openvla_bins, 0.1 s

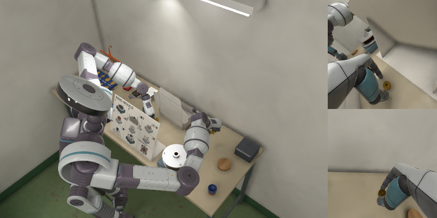R 327 150 1953, 3 58 81, 97 -23 12, 11, tips 21 36 153, 23 79 155, 9 56 79. L -105 85 2129, 4 69 72, -49 -62 62, 25, tips 21 -26 153, 22 -89 155, 9 -54 93. Base. Camera 2440, -4 -69 -72

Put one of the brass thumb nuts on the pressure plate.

110 131 121 129 124 124 0 128 128 128 128 128 128 128 128 128 128 128 128 128 128 128 54 128 128 128 128 128 128 128 128 128 128 128 128
